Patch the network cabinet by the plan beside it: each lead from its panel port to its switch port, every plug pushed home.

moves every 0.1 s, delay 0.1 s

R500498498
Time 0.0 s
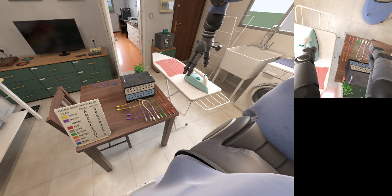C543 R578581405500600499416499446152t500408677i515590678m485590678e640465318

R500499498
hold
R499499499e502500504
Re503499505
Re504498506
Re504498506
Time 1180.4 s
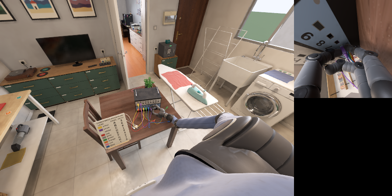C543 R508730449417503556470581450000t500487669i515511675m485475619e623640344

Rt500489499i500512501
Rt500490498i500509502
Rt500490498i500503503
Rt500490498i500499503
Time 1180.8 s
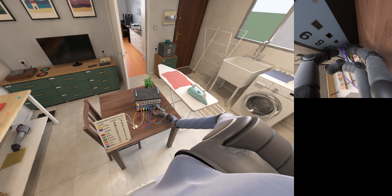C543 R508730449417503555470581450000t500475666i515522676m485475619e623640344

Rt500489499i500494502
Rt500491500
Rt500494502i500497499
Rt500499503i500500498
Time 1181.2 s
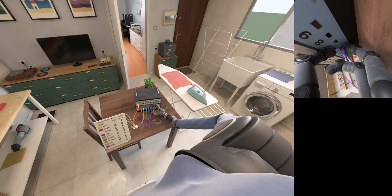C543 R508731449417503556470581450006t500467665i515517679m485475619e623640344

Rt500505505
Rt500509505i500502499
R501497501t500510504
R511496498499500500500t500508503
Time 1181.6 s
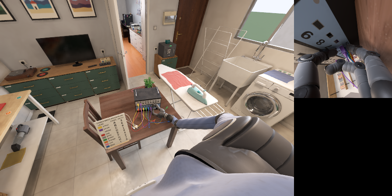C543 R509730449417503556470581450000t500476669i515518677m485475619e623640344

R522494494495500502500t500501500e512490498
R526491490484502509500t500495500i500500501e519486494
R524488488473503515500t500492499
R519484485466504519500
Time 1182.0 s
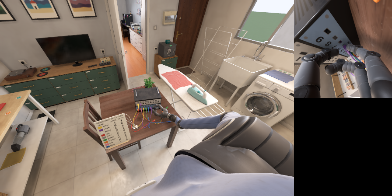C543 R518728445418506557460564435000t500474670i515519678m485475619e631634342

R516481485465505520500
R513480485465506520500
R513479485466506520500
R512479485466507521500
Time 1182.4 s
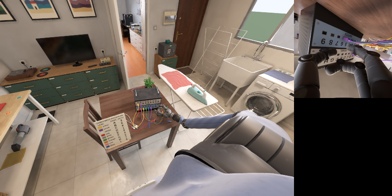C543 R525720440420513559442510419003t500471670i515519678m485475619e643623337

R512480484466508521500
R513479485467508521500
R513479485467508521500e518472497
R512479484467509521500e516471499
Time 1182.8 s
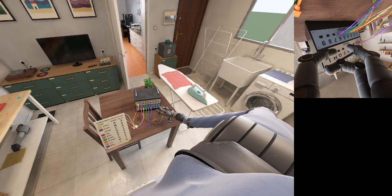C543 R530712434423519560438454436003t500471670i515519678m485475619e652612335

R510481485467510521500e514474498
R503493487467511522500e508489496
R494505491468512522500e501506494
R488514496469513522500
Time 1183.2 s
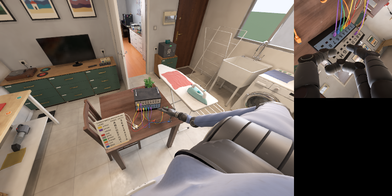C543 R532710429426526562453415479003t500471670i515519678m485475619e656606333

R485518499469513522500
R484520501469513522500
R484519502468514522500
R485519502469515521500
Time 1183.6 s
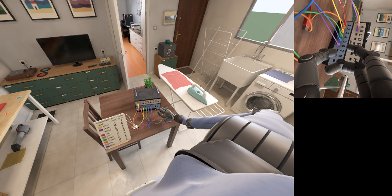C543 R525718430429531563484405528003t500471670i515519678m485475619e652617329

R485520501469516521500e489526491
R485520501470516522500e487528491
R484518502471517522500e486529490
R485519502471517521500
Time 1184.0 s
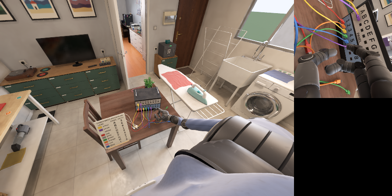C543 R519728431433537564523428566003t500471670i515519678m485475619e647629324

R486517502473516520500
R491510500483511513500
R496503499
R499499499499501500500
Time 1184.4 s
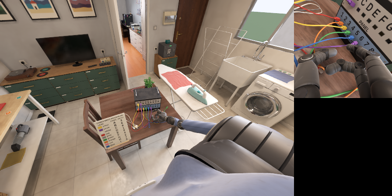C543 R515733432435541564546454576003t500471670i515519678m485475619e643637320

hold
R500498499500500500500
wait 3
Ri500512501m500504511
Rm500507513
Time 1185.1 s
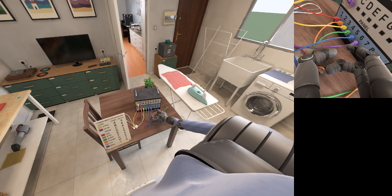C543 R515733432435541564546454576004t500471670i515521678m485475621e643637320

Ri500512501m500507513
Ri500513500m500508513
Ri500513500m500509512
Ri500513500m500510512
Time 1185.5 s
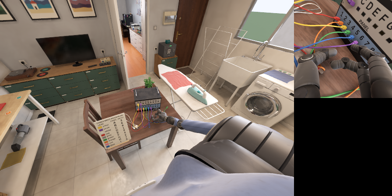C543 R515733432435541564546454576017t500471670i515537679m485485638e643637320

Ri500509499m500511511
Rm500512511
Rt500500499m500512510
Rm500513510
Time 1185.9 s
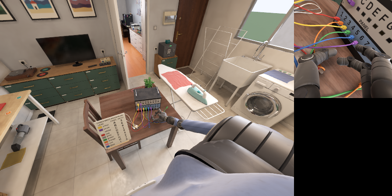C543 R515733432435541564546454576028t500471669i515546678m485498652e643637320

Rt500501499m500514509
Rt500501498m500515508
Rt500490500m500493501
Rt500501498m500507505
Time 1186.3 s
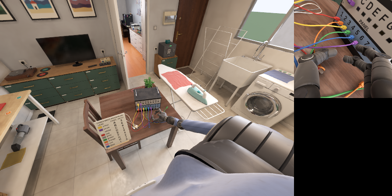C543 R515733432435541564546454576036t500470668i515546678m485512662e643637320

Rt500502499m500516506
Rt500502502m500516507
Rt500493508m500517506
Rt500493507m500512505
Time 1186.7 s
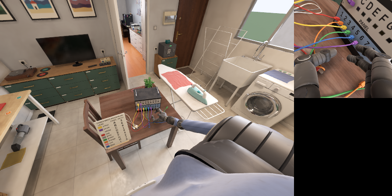C543 R515733432435541564546454576045t500468671i515546678m485525668e643637320

Rt500492506m500512504
Rm500509503
Rm500507503
Rm500506503
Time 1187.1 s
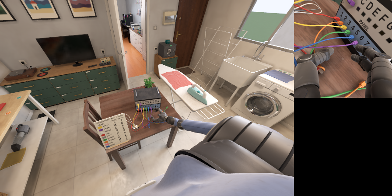C543 R515733432435541564546454576060t500460677i515546678m485539674e643637320

Rm500505503
Rm500505503
Rm500505503
Rt500511500m500504502
Rt500515501
Rt500515500
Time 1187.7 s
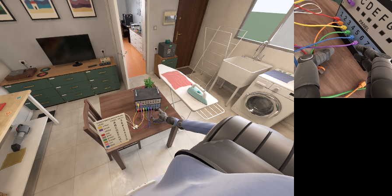C543 R515733432435541564546454576055t500468677i515546678m485546678e643637320

Rt500514499
Rt500509499
hold
hold
